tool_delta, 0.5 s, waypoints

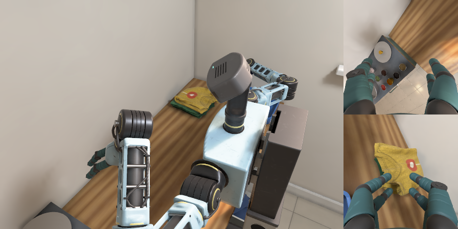R 227 869 1291, -81 58 -6, -45 -55 71, 36, tips 18 -26 131, 19 26 131, -19 26 131, -19 -26 131. L -184 586 477, -39 91 16, 92 37 16, 112, tips 19 66 131, 19 -66 131, -19 -66 131, -19 67 131. Base. Camera 987, -3 63 77, 100 4 0

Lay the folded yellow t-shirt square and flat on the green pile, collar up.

R518508487522495481516t500492500i500509500m500509500r500491500 L500500500500500500500t500500500i500500500m500501500r500500500 B500500500
